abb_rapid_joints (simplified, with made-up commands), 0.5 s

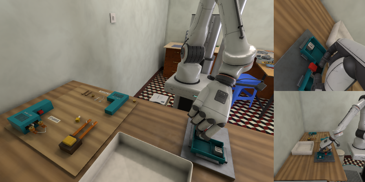R joints -34 4 132 -65 37 57, 488 175 41, -5 -28 -96, 99 12 -9, 11, tips 25 44 154, 25 87 156, 9 64 89, -14 60 80, -31 60 72. Torso joints 479. Base. Camera 925 174 433, -71 -48 -51, -57 82 0
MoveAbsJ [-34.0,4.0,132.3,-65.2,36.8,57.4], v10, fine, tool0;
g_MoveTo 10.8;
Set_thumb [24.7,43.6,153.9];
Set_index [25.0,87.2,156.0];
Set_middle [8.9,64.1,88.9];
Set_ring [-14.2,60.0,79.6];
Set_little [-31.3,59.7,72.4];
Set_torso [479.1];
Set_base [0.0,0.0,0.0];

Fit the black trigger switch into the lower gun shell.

MoveAbsJ [-35.5,2.7,136.0,-76.6,35.5,71.0], v100, fine, tool0;
g_MoveTo 0.0;
Set_thumb [25.5,52.3,150.7];
Set_index [26.3,79.5,152.8];
Set_middle [8.9,64.2,88.8];
Set_ring [-14.4,60.3,79.2];
Set_little [-30.8,59.6,72.4];
Set_base [0.1,0.0,0.0];
